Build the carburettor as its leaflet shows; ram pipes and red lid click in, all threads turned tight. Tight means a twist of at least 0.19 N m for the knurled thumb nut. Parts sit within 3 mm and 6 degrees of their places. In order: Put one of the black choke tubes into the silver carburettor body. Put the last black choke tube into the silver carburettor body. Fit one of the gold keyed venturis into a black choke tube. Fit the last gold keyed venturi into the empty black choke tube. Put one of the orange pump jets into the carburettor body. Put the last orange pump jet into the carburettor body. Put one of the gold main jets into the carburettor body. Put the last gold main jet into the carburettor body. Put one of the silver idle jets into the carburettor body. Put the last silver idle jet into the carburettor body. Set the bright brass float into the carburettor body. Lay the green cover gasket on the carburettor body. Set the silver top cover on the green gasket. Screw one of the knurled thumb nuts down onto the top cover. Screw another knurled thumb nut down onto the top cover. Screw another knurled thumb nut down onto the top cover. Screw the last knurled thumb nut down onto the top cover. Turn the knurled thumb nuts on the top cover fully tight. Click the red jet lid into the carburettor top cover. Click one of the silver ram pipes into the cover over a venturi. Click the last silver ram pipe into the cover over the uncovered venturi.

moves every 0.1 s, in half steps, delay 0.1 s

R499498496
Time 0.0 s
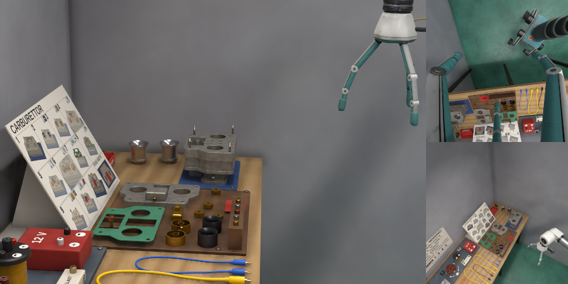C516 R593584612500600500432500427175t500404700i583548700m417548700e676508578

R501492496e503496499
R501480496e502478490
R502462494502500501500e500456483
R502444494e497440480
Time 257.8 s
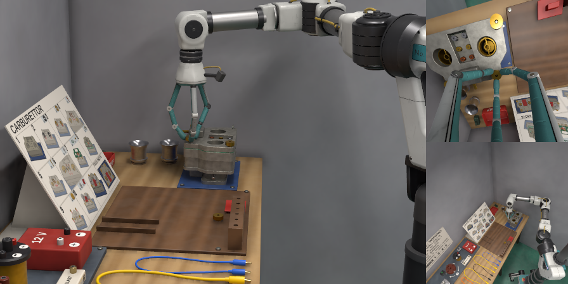C516 R488627707500600500415500448019t500484699i512507699m485507699e574547730

R500494500500504500500t500499500i501500500m499500500
R500492500501434503500t500498500i501501500m498500500e498506499
R501490498501384503500t500498500i501502500e498508499
R501492498500362500500t500498500i501501500m497501500e500506500
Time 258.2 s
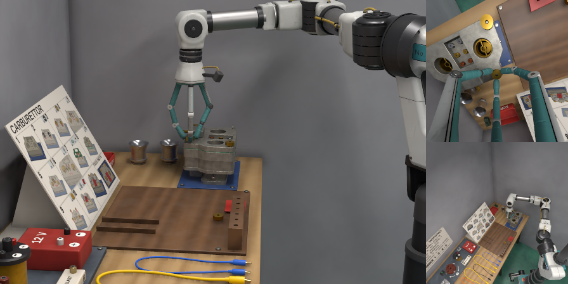C516 R487627707500600500428500431024t500481699i515509700m483508700e574547730

R503496499500356500500t500498500i502501500m498501500e498502499
R503498499501354498500t500500499m498501500
R503498499502352501500t500501500e498502499
R503498497502352501500t500500501i502501500m500501500
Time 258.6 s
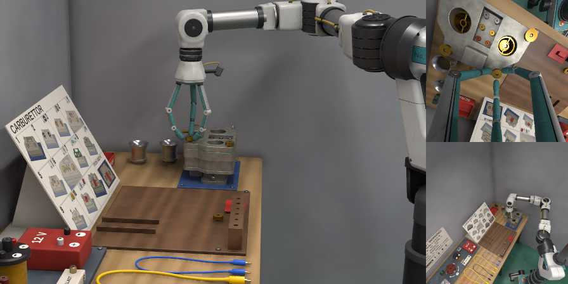C516 R487626707500600500508500400027t500480699i517510700m481509700e574547730

R503498497500354500500t500499501m500501500e496510501
R503498499500354500500m500501500
R501496498500354500500t500499500m500501500
R503500499500354500500e498500499
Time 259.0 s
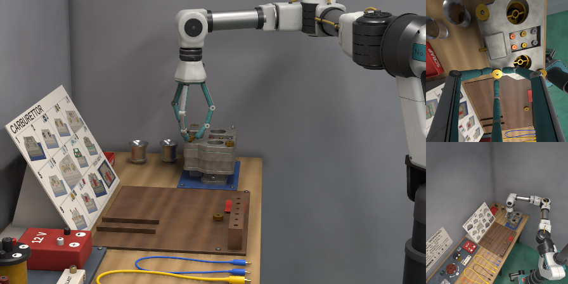C516 R487626707500600500582500443030t500479700i518510700m481510700e574547730

R501498496500354500500t500499500
R503498499500354500500e500506500
R503496499500354500500
R503496499502354501500e500506500
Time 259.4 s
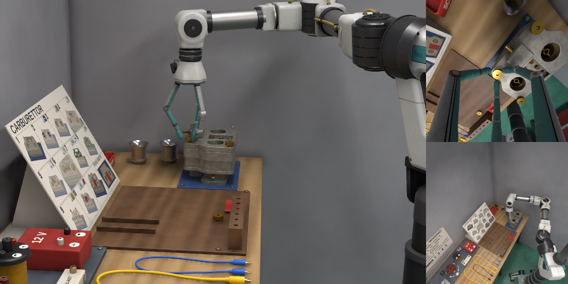C516 R487627707500600500596500528030t500478700i518510700m481511700e574547730

R503496499500352500500
R501498498500352500500e500506500
R501498498500354500500
R501498498499354502500e496508501
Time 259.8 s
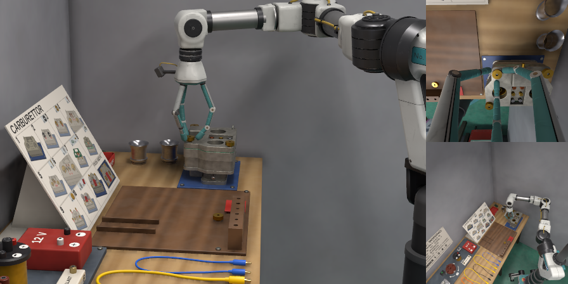C516 R487627707500600500538500592030t500478700i518510700m481511700e574548730

R503496497500354500500
R503496497500354500500e500502500
R503500499500354500500
R501498498500354500500e500506500
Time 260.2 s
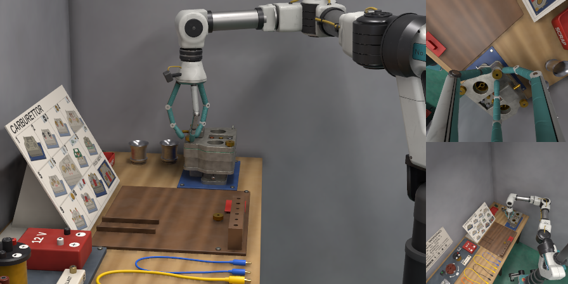C516 R487627707500600500453500588030t500478700i518510700m481511700e574548730

R501496498500354500500t500505500i495497500m505497500
R503500499500352500500e494508500
R503504497500380500500t500505500i495497500m505497500
R501502496500426500500t500501500i499500500m505497500
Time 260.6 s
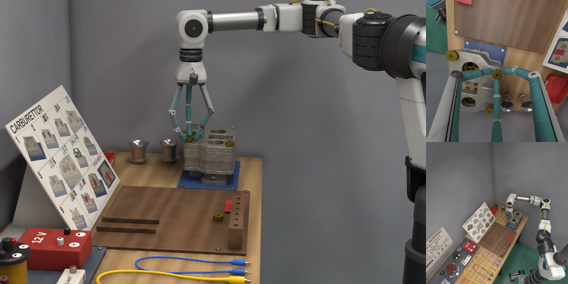C516 R487627707500600500402500522022t500482700i514508700m484508700e574549730

Rt500504499i496498499m507498498
Rt500509497i490494496m513495495
Rt500513495i484490493m518492492
Rt500511496i487491494m516494494
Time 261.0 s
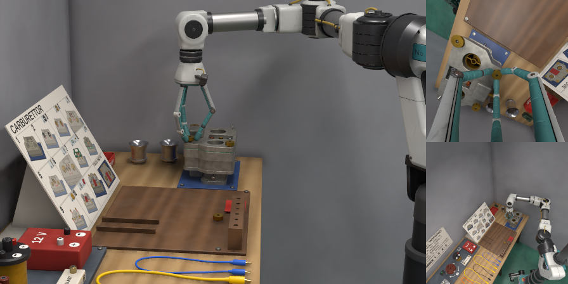C516 R487627707500600500400500509019t500484699i513508699m485507699e574549730

R501496498500528500500t500509497i488492495m514495495
R501496498500574500500t500510497i487491495m516494495
R501496498500616500500t500512497i485491494m517493494e498500499
R501496496500638500500t500512496i484492494
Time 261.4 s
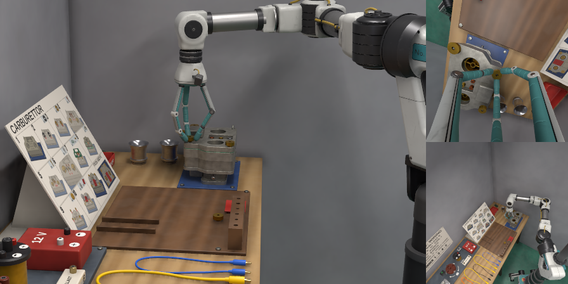C516 R487627707500600500410500543018t500484699i514507699m486507699e574548730

R501496496500646500500e500504500
R501496496500648500500
R501496498500648500500e498502499
R501496498500646500500
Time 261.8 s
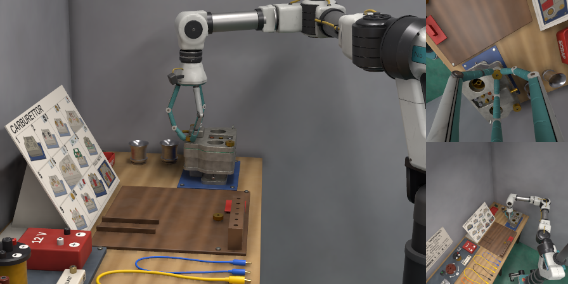C516 R488627707500600500476500597018t500484699i514508699m486507699e574548730

R501496498500646500500e500502500
R501496498500646500500
R501496498500648500500e494506500
R501496498500648500500
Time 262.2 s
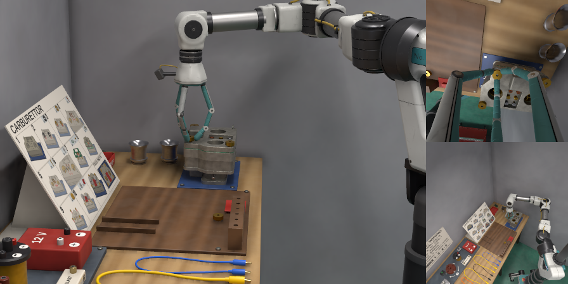C516 R487627707500600500560500580018t500485699i514508699m486508699e574548730

R501496498502646501500
R503498499502646501500e498498499
R503496499500646500500
R503496499500648500500t500506498i488494496m511494496e500502500
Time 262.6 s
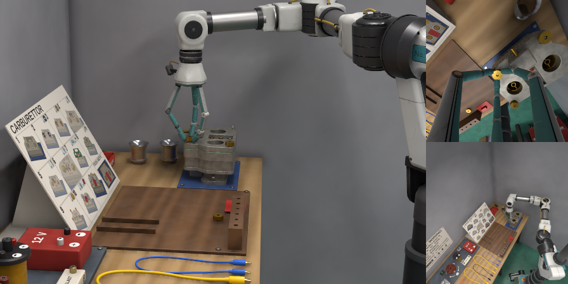C516 R487628707500600500600500504018t500485699i514508699m487508699e574547730

R503496499500648500500i488495496
R503496499500646500500i487494496e494504500
R503496499500646500500
R501496498500646500500
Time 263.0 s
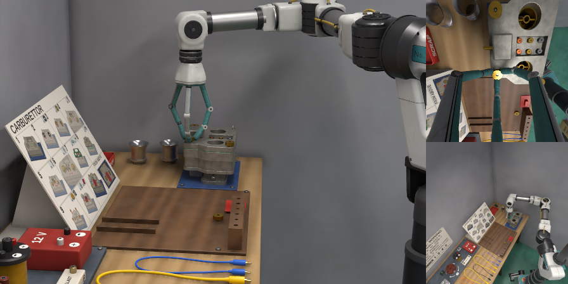C516 R487627707500600500566500425019t500484699i514508700m487508699e574547730

R503498497500648500500e496500499
R501498496500648500500
R503496497500646500500e498504499
R503496497500646500500t500508498i486496495
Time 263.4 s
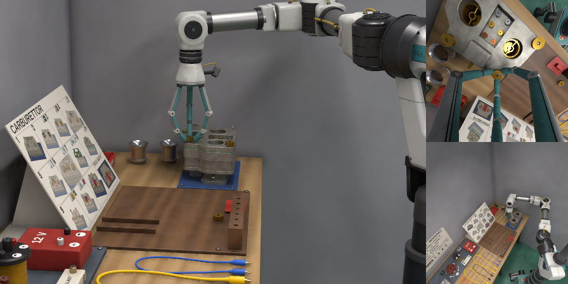C516 R487628707500600500483500402019t500484699i514507700m486507699e574547730

R503496497500646500500e500500500
R501496496500648500500
R501496496500620500500t500504499i494497498m506498498e498502499
R501494496500572500500t500500499i501500500m501500500
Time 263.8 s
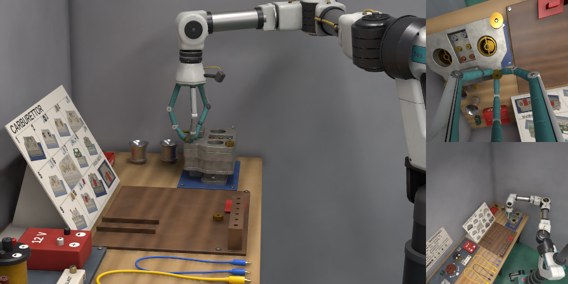C516 R487628707500600500414500449019t500483699i514508699m486507699e574546730

R501494496500504500500t500499500i501500500m500501500
R501492498500434500500t500499500i502501500m499501500
R503492499500384500500t500498500i502501500m499501500e496506501
R503494499500360500500t500498500i503502500m498501500e496510501
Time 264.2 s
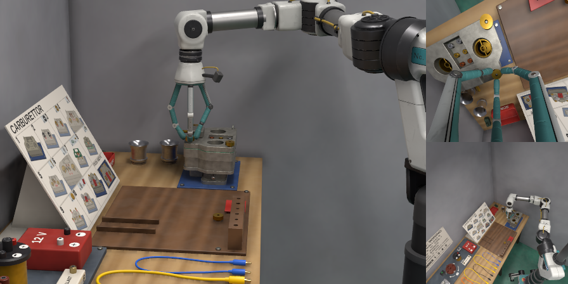C516 R487627707500600500428500431024t500481699i516509700m484508700e574546730

R503496499500356500500t500498500m498501500
R503498499502354501500i502502500m497502500
R501498498500354500500t500499500e500500500
R503496497500354500500
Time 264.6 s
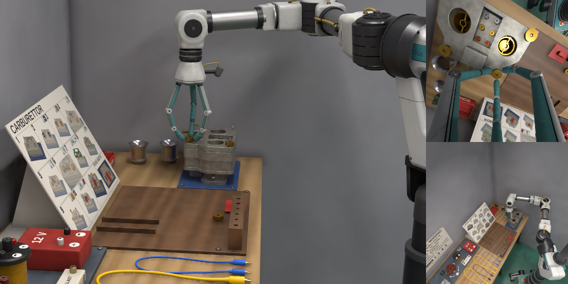C516 R487627707500600500507500400030t500479699i519511700m481510700e574547730

R503498499500354500500e500506500
R503498499500354500500
R503498499500352500500e500506500
R503498499500354500500
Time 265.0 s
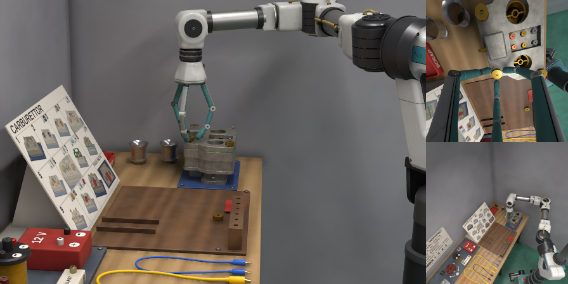C516 R487627707500600500582499443030t500479699i519511700m481510700e574547730

R501498498502354501500e496508501
R501496498501354503500
R501496496499352502500
R503500499500354500500e500504500
